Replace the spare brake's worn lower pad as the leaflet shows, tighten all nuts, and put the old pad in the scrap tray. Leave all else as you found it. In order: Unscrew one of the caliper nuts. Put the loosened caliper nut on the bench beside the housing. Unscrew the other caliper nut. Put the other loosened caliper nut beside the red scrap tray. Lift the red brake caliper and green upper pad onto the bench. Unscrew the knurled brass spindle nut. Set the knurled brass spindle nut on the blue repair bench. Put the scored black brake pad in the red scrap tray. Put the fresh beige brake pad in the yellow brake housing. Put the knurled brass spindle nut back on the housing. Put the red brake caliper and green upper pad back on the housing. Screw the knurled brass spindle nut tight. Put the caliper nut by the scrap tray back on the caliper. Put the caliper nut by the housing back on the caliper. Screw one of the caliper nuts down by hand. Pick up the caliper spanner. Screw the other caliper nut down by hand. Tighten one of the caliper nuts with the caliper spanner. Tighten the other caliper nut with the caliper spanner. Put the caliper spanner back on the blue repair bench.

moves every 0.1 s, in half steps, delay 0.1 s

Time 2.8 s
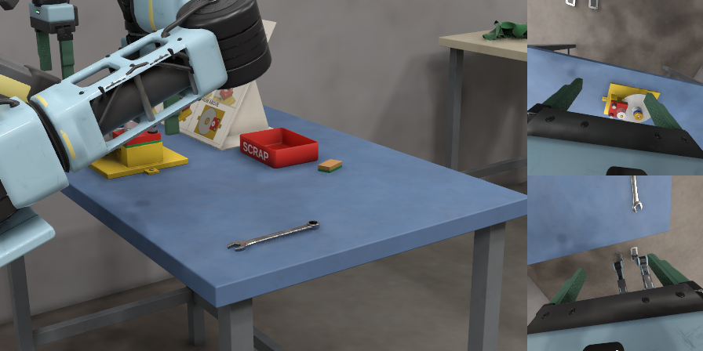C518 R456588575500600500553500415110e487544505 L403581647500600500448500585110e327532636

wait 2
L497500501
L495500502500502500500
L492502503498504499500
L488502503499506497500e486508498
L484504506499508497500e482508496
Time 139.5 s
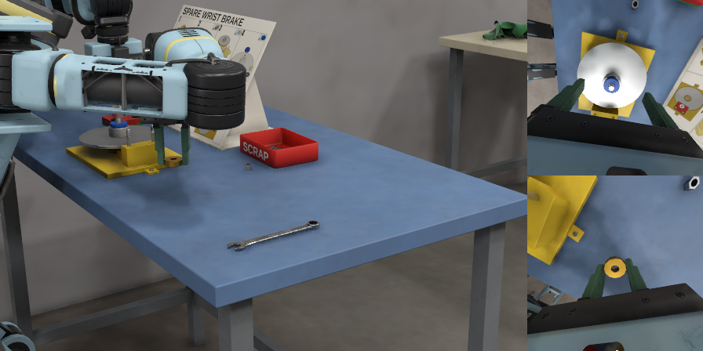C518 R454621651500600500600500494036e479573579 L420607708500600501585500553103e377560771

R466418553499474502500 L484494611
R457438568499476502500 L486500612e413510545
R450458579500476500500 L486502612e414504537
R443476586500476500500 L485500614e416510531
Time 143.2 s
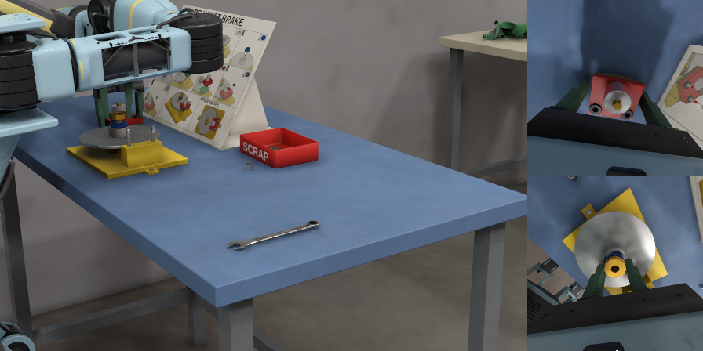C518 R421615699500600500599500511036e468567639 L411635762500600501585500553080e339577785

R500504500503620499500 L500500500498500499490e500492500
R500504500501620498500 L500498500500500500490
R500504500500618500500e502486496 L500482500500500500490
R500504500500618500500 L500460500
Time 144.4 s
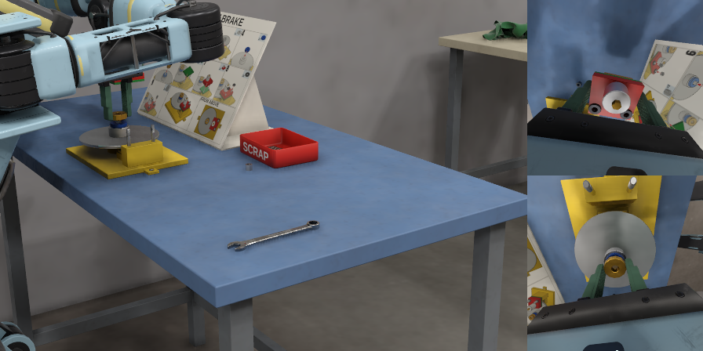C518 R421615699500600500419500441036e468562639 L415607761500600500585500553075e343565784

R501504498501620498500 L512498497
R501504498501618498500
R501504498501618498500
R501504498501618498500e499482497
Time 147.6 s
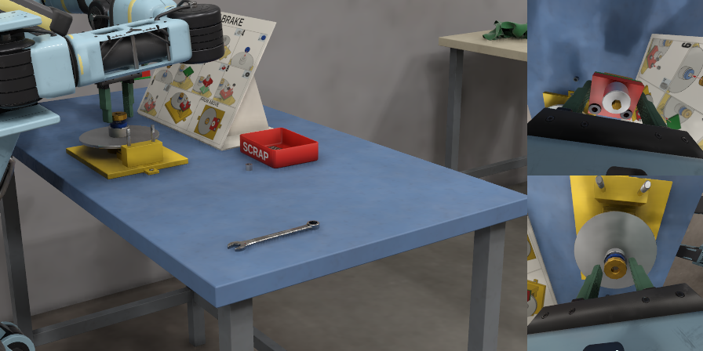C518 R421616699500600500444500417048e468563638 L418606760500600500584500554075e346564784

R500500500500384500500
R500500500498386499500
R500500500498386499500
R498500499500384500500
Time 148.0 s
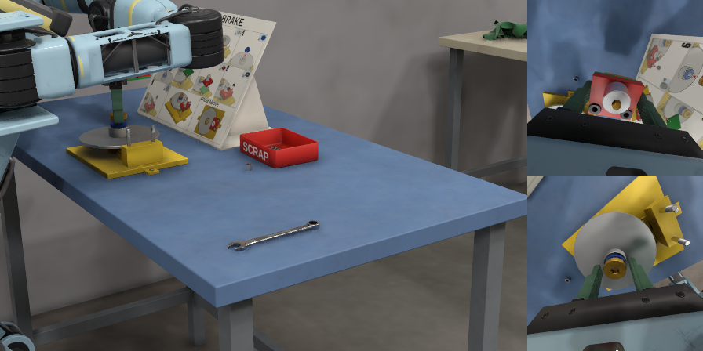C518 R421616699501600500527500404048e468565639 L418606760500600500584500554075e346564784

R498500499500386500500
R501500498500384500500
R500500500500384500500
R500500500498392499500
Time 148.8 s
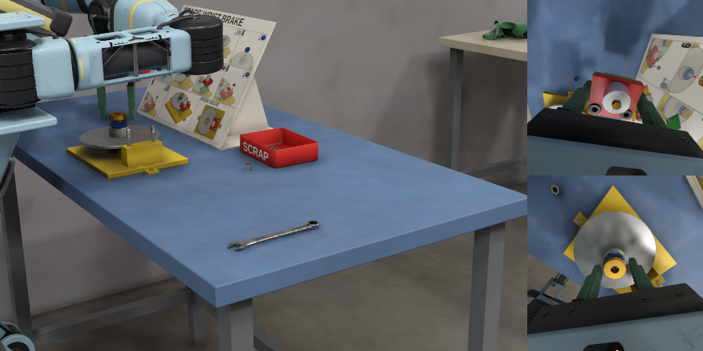C518 R421616699500600500600500498048e468568639 L418606760500600500584500554075e346564784

hold
hold
R498500499500504500460
R498500499500516500460
R500500500500554500460e503492497
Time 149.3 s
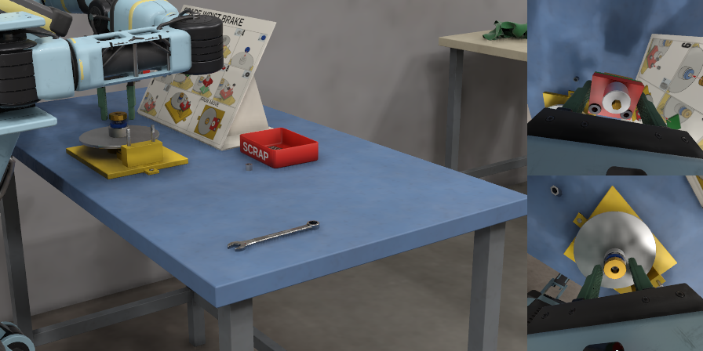C518 R421616699500600500600500496040e468568639 L418606760500600500584500554075e346564784

R501500498500594500490
R501500498500612500490
R501500498503616499490
R500500500501616498500
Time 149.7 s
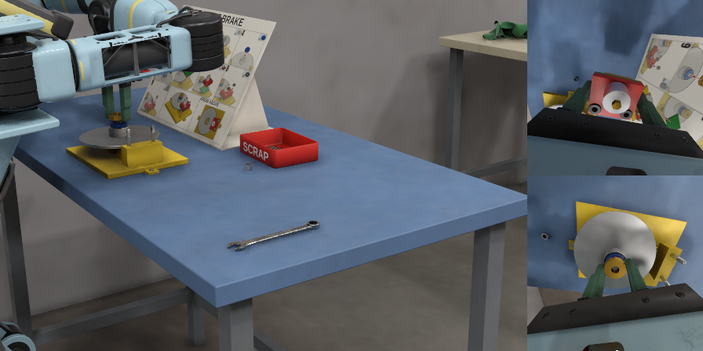C518 R421616699500600500575500434036e469566639 L418606760500600500584500554075e346565784

R500500500500618500500
R500500500502616501500e498486499
R501500498501618498500
R501500498501616498500
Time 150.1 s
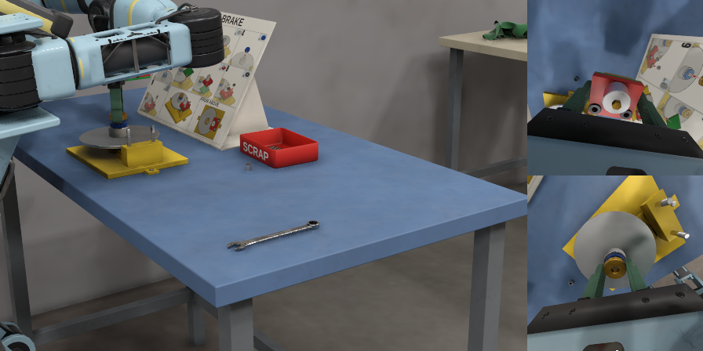C518 R421616699500600500497500400036e468565639 L418606760500600500584500554075e346565784

R500500500503618499500
R500500500503616499500
R500500500501616498500
R500500500501616498500e498482499
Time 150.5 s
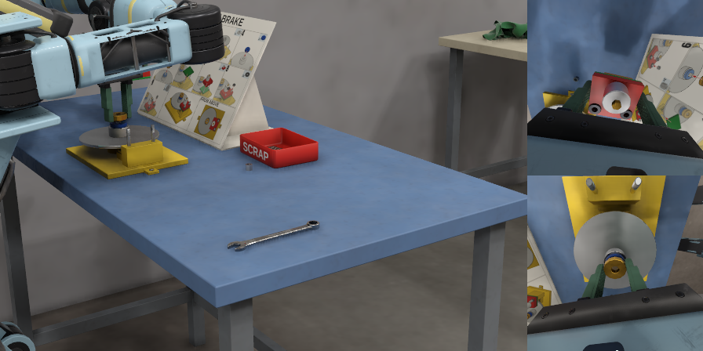C518 R421616699500600500421500438036e468563639 L418606760500600500584500554075e346565784

R500502500501616498500
R501502498501618498500
R501502498501616498500
R501502498501616498500
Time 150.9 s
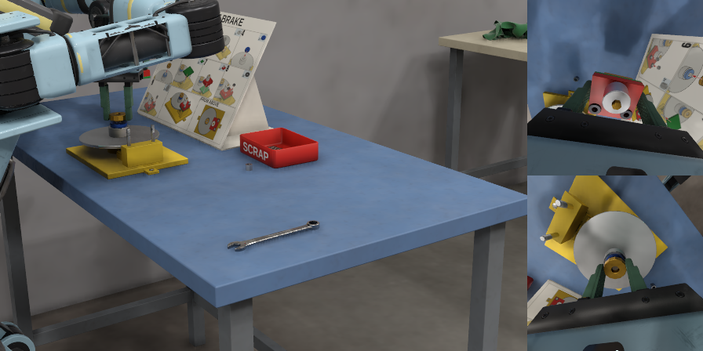C518 R421616699500600500402500520036e468560638 L418606760500600500584500554075e346564784

R501500498501616498500
R501500498499618497500e497478501
R501500498499616497500
R501500498499618497500
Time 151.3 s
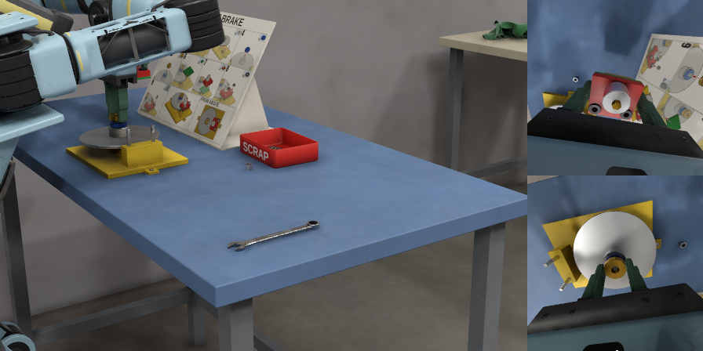C518 R421616699500600500453500588036e468558638 L418606760500600500584500554075e346565784

R501502498498616499500
R501502498500616500500
R501502498500610500500
R501502498498570499500
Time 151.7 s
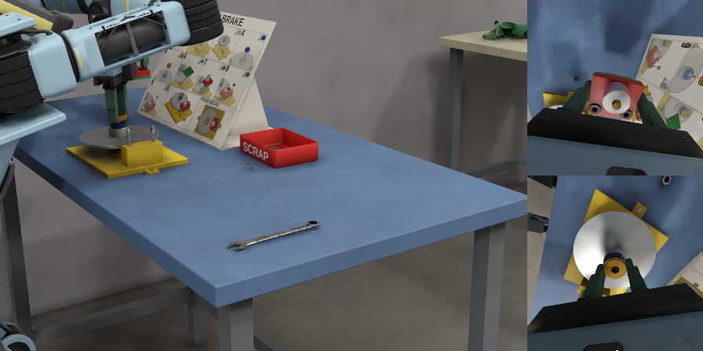C518 R421616699500600500537500593036e467554638 L418606760500600500584500554075e346565784

hold
hold
R501500498500500500500
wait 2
R501500498500494500514
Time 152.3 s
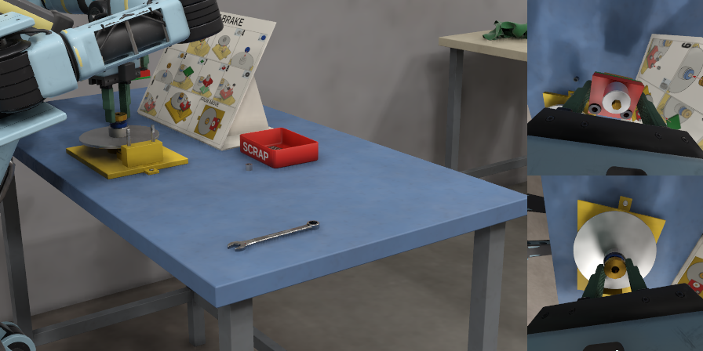C518 R421616699500600500555500584036e467553638 L418606760500600500584500554075e346565784

R501500498500484500512
R501500498500446500500
R500500500498406499500
R499500502498386499500e500510504
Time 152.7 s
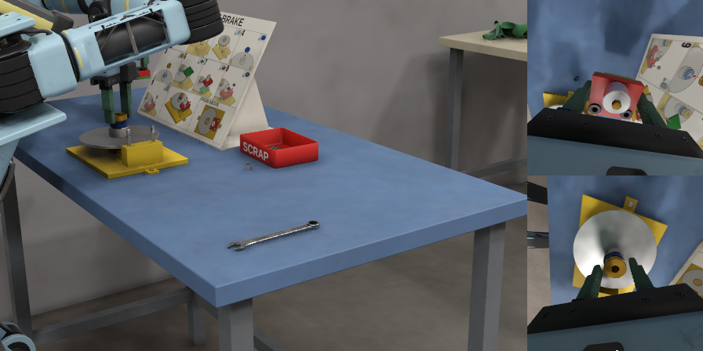C518 R421616699500600500529500596048e467555638 L418606760500600500584500554075e346565784

R499500502500382500500
R500500500500382500500
R499502497500382500500
R498498499500384500500
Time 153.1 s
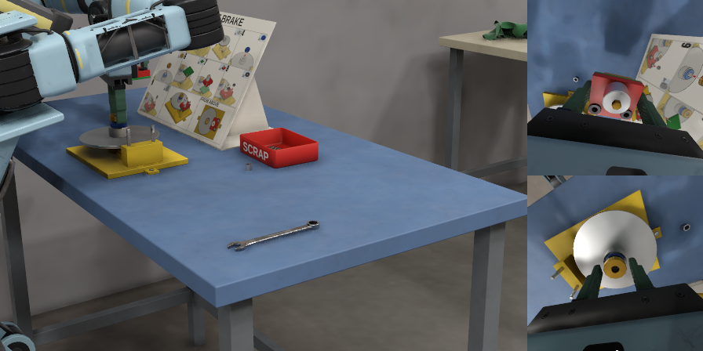C518 R421617699501600500454500589048e468557638 L418606760500600500584500554075e346565784

R500500500500382500500
R500500500500382500500
R500500500500384500500
R500500500498384499500e498504504
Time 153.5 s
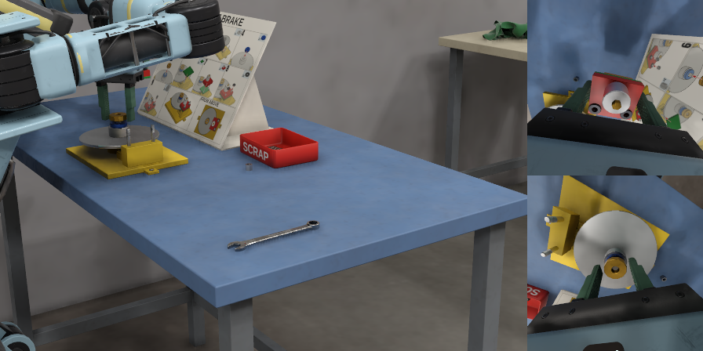C518 R421616699501600500402500521048e468561638 L418606760500600500584500554075e346565784

R500500500498382499500
R500500500500382500500
R500500500499382502500
R500500500499384502500
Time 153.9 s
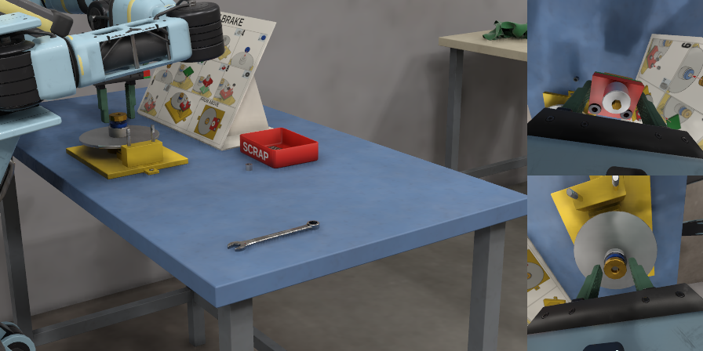C518 R421617699501600500421501438048e468563639 L418606760500600500584500554075e346565784

R498500499500382500500
R498500499500382500500
R500500500500382500500
R500500500500384500500e500502500
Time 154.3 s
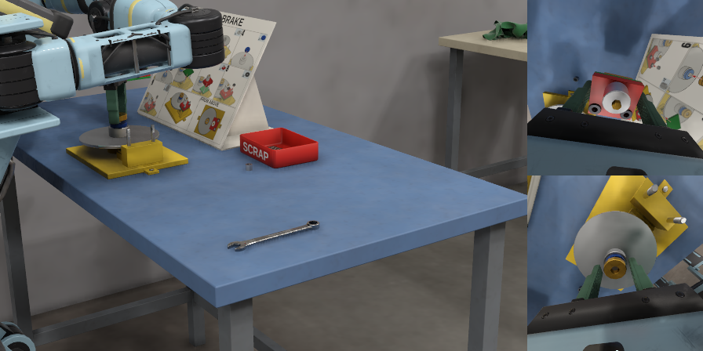C518 R421617699500600500498500400048e469565639 L418606760500600500584500554075e346565784

R501500498500382500500
R501500498498384499500
R500500500498382499500
R499498502500382500500
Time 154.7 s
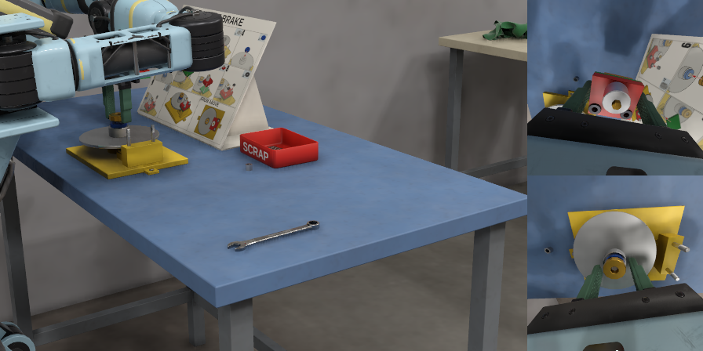C518 R421617699500600500575500434048e469566639 L418606760500600500584500554075e346565784

R498500499500382500500
R499500497500382500500
R500500500500390500500
R500500500500432500500
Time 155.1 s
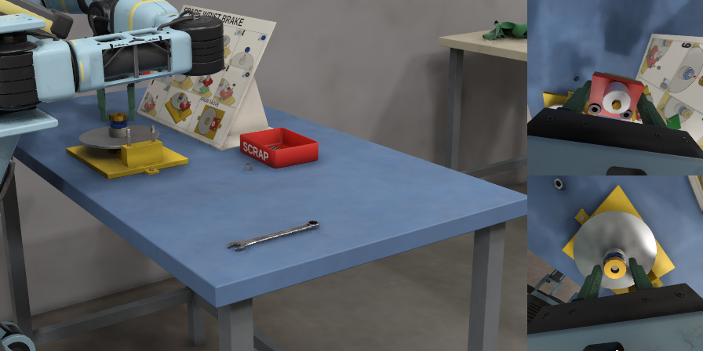C518 R421616699500600500599500517048e469568639 L418606760500600500584500554075e346565784

R500500500500476500500
hold
hold
R500500500500504500460
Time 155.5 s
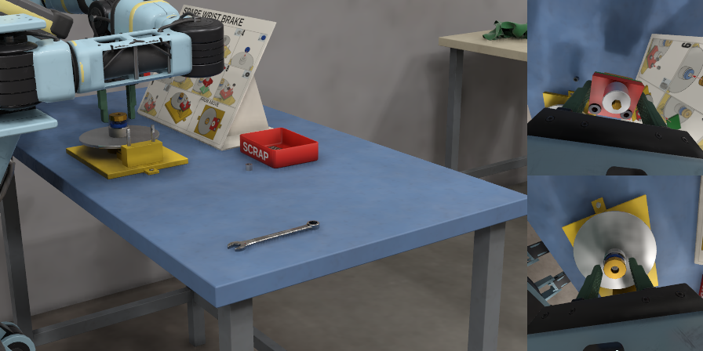C518 R421616699500600500589500545048e469569639 L418606760500600500584500554075e346565784

R500500500500514500460
R500500500500554500460e501490498
R500500500500596500500
R500500500501614498500
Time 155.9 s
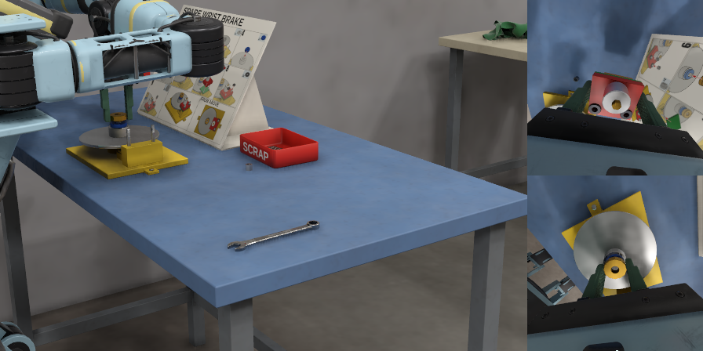C518 R421617699500600500598500519036e469568639 L418606760500600500584500554075e346565784

R500500500500616500500
R500500500500616500500
R500500500500618500500
R500500500500618500500e501488498
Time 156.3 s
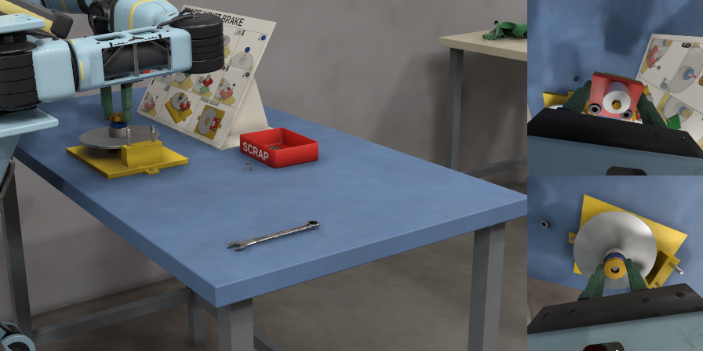C518 R421617699500600500584500446036e469567639 L418606760500600500584500554075e346565784

R500500500500616500500
R500500500500618500500
R501500498500618500500
R501500498500618500500
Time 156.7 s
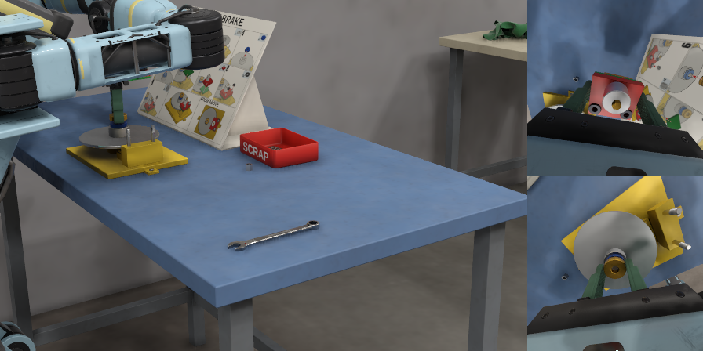C518 R421617699500600500512500401036e469565639 L418606760500600500584500554075e346565784

R501500498500618500500
R501500498501618498500e497486501
R501500498501616498500
R501500498500618500500
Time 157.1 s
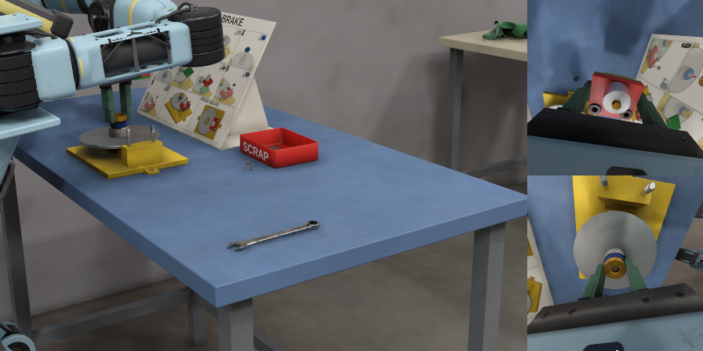C518 R421617699500600500431500428036e468564639 L418606760500600500584500554075e346565784

R501500498500618500500e497486501
R501500498501618498500
R501500498501618498500
R501500498501618498500
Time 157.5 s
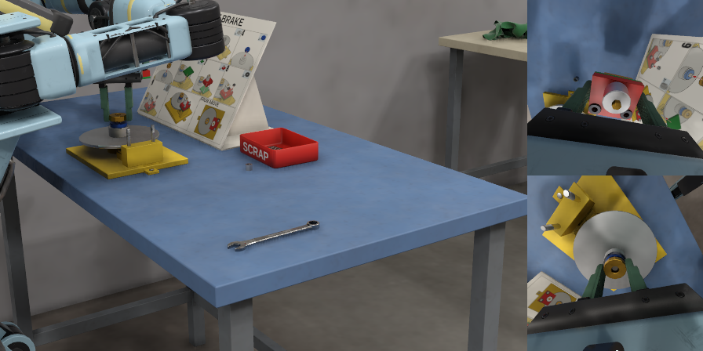C518 R421617699500600500400500507036e468561638 L418606760500600500584500554075e346565784

R501500498501616498500
R501500498500616500500e499484497
R501500498500618500500
R501500498500616500500
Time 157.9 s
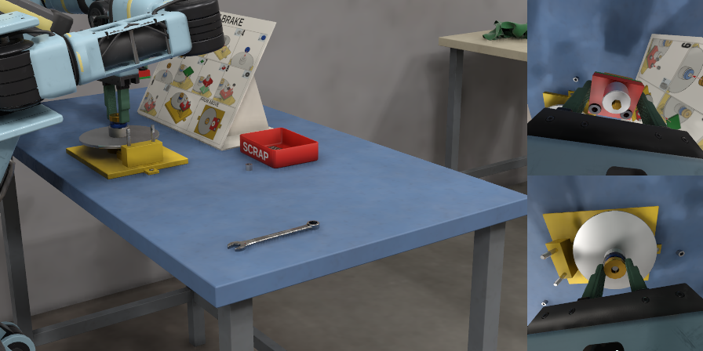C518 R421617699500600500442500581036e468559638 L418606760500600500584500554075e346565784

R501500498500616500500
R501500498500618500500e493478501
R501500498500610500500
R501500498500570500500
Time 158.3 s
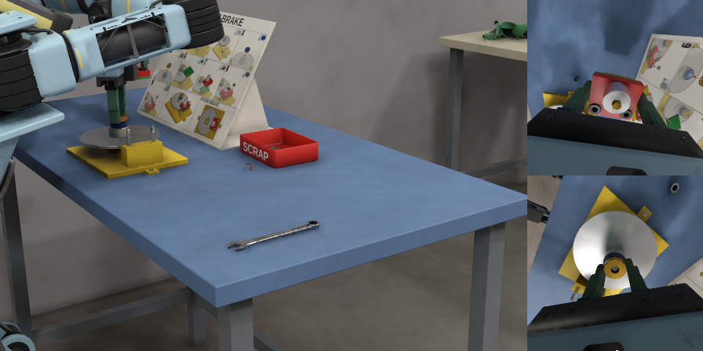C518 R421617699500600500525500597036e467555638 L418606760500600500584500554075e346565784

hold
hold
hold
R501500498500496500514
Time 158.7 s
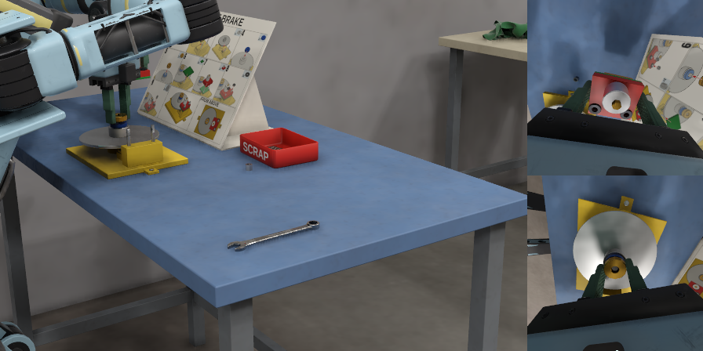C518 R421617699500600500553500585036e467554638 L418606760500600500584500554075e346565784

R501500498500484500512
R501500498500446500500
R500500500500406500500
R499500502500386500500
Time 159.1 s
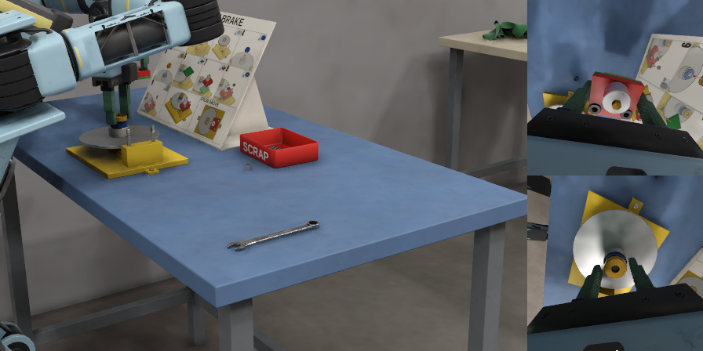C518 R421617699500600500528500596048e467554638 L418606760500600500584500554075e346564784

R499500502500382500500
R498500499500382500500
R498498499500382500500
R500500500501382498500
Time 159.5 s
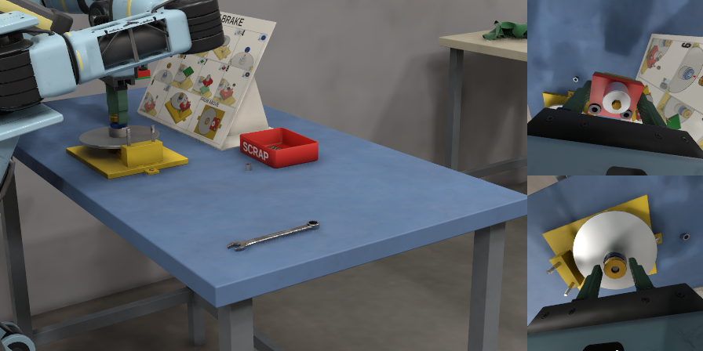C518 R421617699500600500435500576048e468559638 L418606760500600500584500554075e346564784

R500500500500382500500
R500500500500382500500e499504502
R500500500500382500500
R500500500500384500500
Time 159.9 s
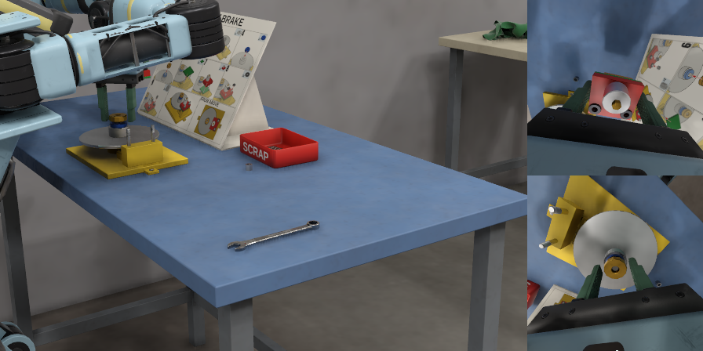C518 R421617699500600500400500509048e468561638 L418606760500600500584500554075e346564784

R498500499500384500500
R500500500500384500500
R501500498500382500500
R501500498500382500500
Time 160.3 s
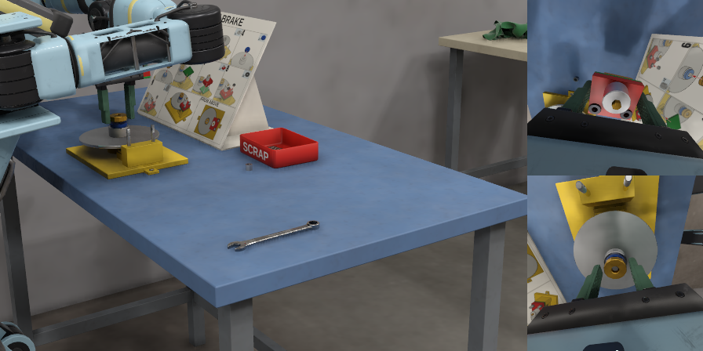C518 R421617699500600500429500429048e468563638 L418606760500600500584500554075e346564784

R500500500498382499500
R500500500498382499500
R498500499500382500500
R498500499500382500500
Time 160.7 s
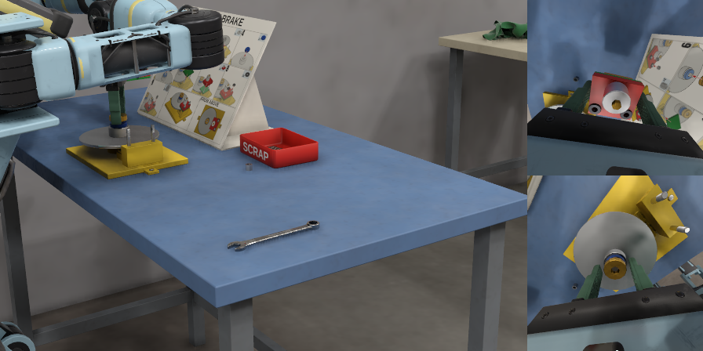C518 R421617699501600500510500400048e469565639 L418606760500600500584500554075e346564784

R500500500500382500500e500500500
R500500500498384499500
R500500500498382499500
R500500500499382502500
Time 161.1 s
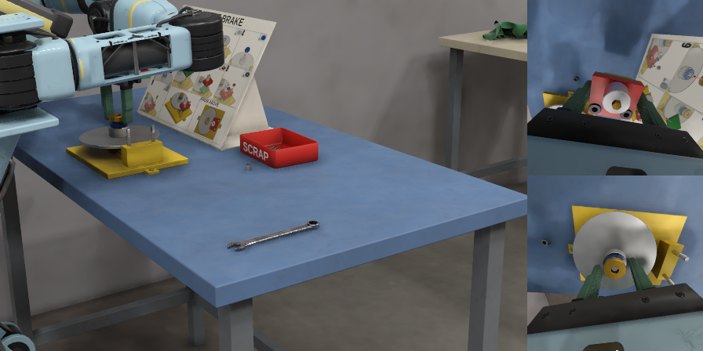C518 R421617699501600500589499454048e469567639 L418606760500600500584500554075e346565784

R500500500500382500500
R500500500500384500500
R498498499498392499500
R500498500500432500500
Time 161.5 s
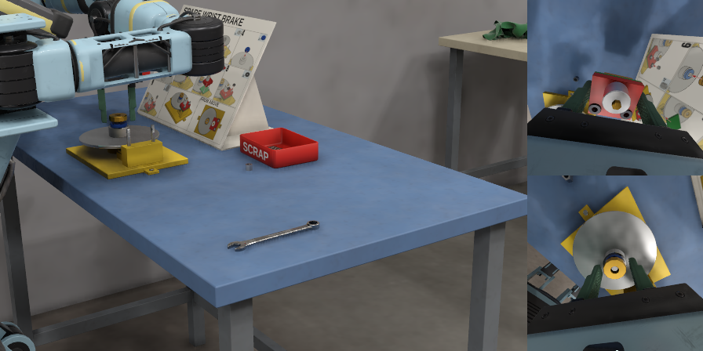C518 R421617699500600500596500528048e469568639 L418606760500600500584500554075e346564784

R500500500
R501500498500496500500
hold
R500500500
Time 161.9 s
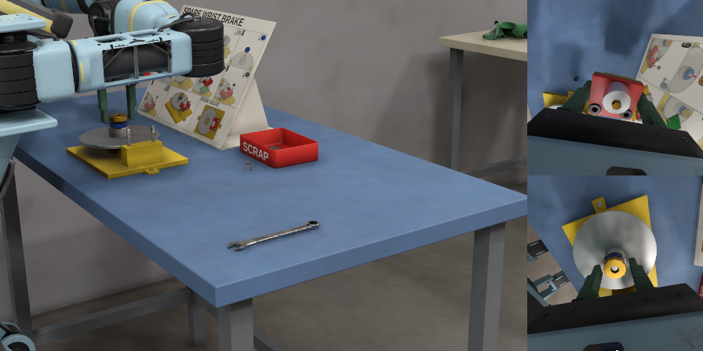C518 R421617699500600500588500547048e469569639 L418606760500600500584500554075e346565784

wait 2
R498500499500504500460
R498500499500516500460
R500500500500554500460
R500500500500594500490e500490500
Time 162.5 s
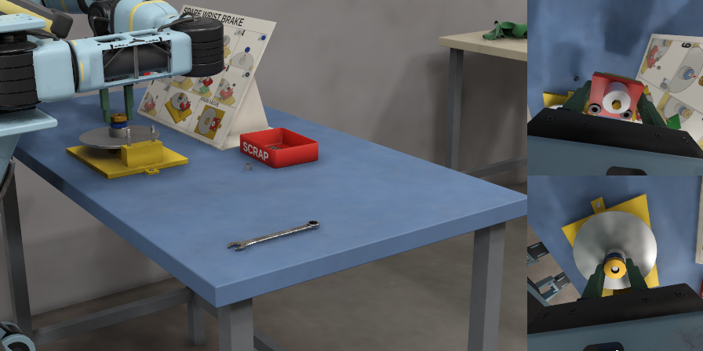C518 R421617699500600500591500542037e469569639 L418606760500600500584500554075e346565784

R500500500501614498490
R500500500501618498490
R500500500500618500500
R500500500500616500500
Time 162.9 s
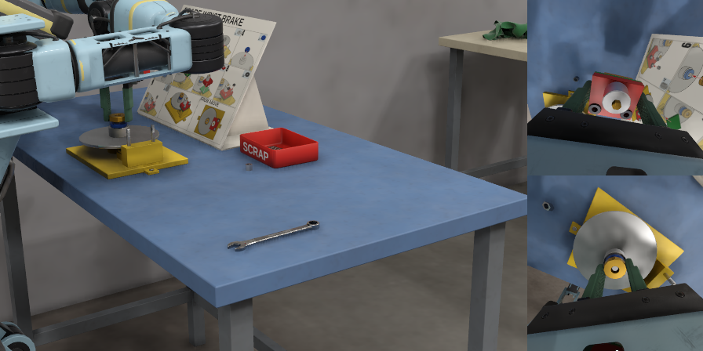C518 R421617699500600500594500466036e469567639 L418606760500600500584500554075e346565784

R500500500500616500500
R500500500501618498500e502488496
R500500500501618498500
R500500500500618500500
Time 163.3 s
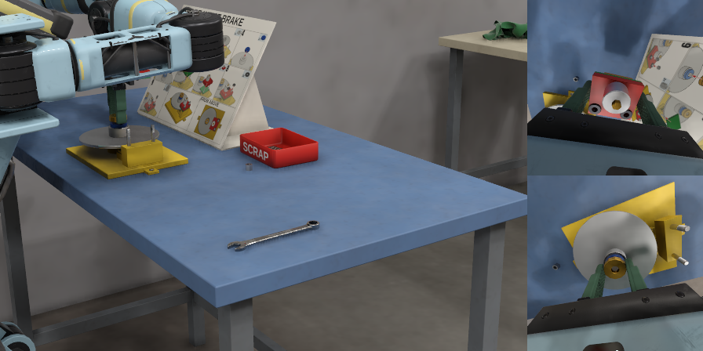C518 R421617699500600500534500406036e469566639 L418606760500600500584500554075e346565784

R501500498502618501500
R501500498502616501500
R501500498501618498500e502486496
R501500498501620498500
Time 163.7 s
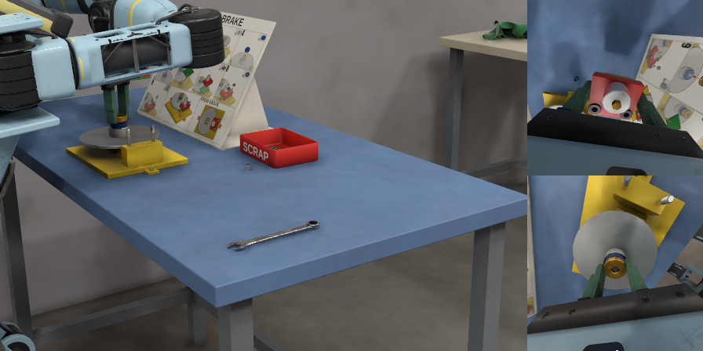C518 R421617699500600500449500414036e469565639 L418606760500600500584500554075e346565784

R501500498501618498500
R501500498501618498500
R501500498501618498500
R501500498501618498500e498484499
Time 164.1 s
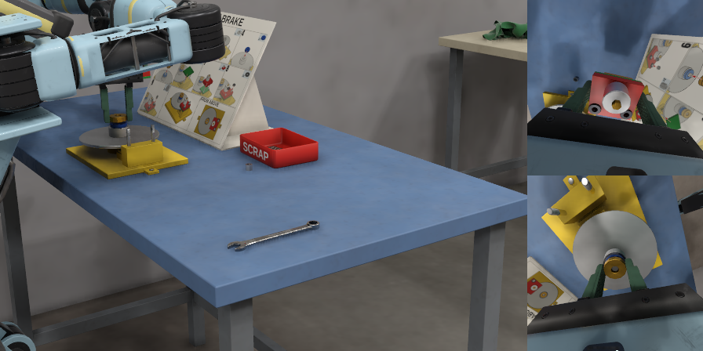C518 R421617699500600500401500485036e469563638 L418606760500600500584500554075e346565784

R501500498501616498500
R501500498500616500500
R501500498498618499500
R501500498500618500500e495480502
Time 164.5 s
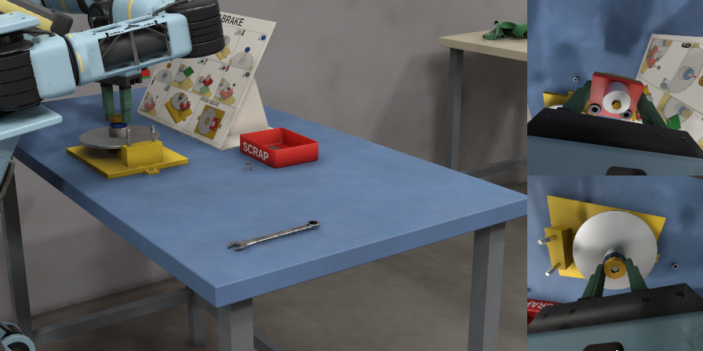C518 R421617699500600501425500567036e468560638 L418606760500600500584500554075e346565784

R501500498500618500500
R501500498500618500500
R501500498500616500500
R501500498500610500500
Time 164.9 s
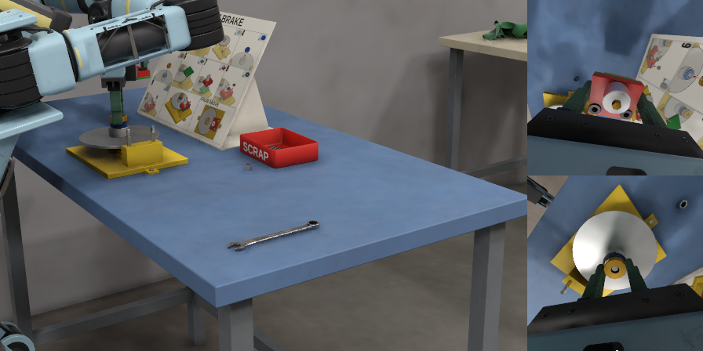C518 R421617699500600500504500600036e468557638 L418606760500600500584500554075e346564784

R501500498500570500500
R501500498500526500500
hold
hold
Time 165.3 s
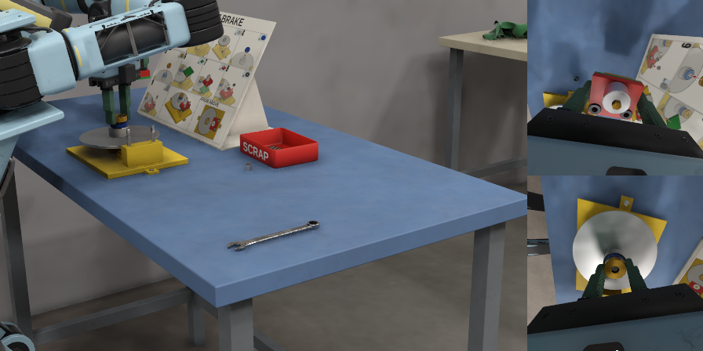C518 R421617699500600500554500584036e467555638 L418606760500600500584500554075e346564784

R501500498500494500514
R501500498500484500512
R501500498500448500500
R500500500500412500500
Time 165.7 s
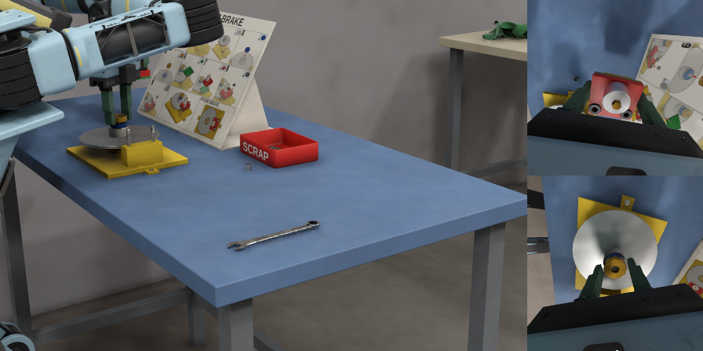C518 R421617699500600500550500587048e468555638 L418606760500600500584500554075e346564784

R499500502500396500500e501504503
R499500502500394500500
R498498499500392500500
R498498499500392500500
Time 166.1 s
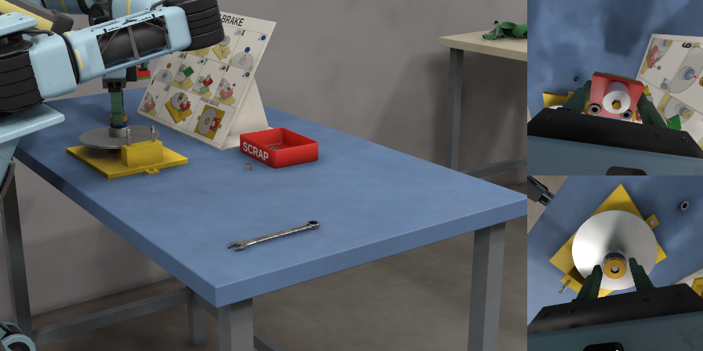C518 R421618699500600500481500598048e468557638 L418606760500600500584500554075e346565784

R501500498500392500500
R500500500500392500500
R500500500500394500500
R500500500500392500500
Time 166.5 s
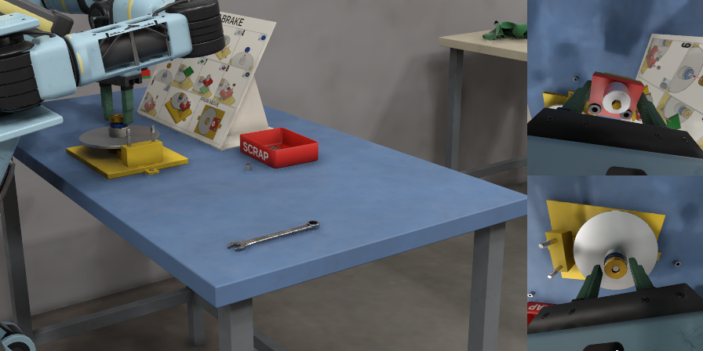C518 R421617699500600500411500545048e468561638 L418606760500600500584500554075e346565784

R500500500500392500500
R500500500500392500500e499506502
R500500500500392500500
R500500500500394500500
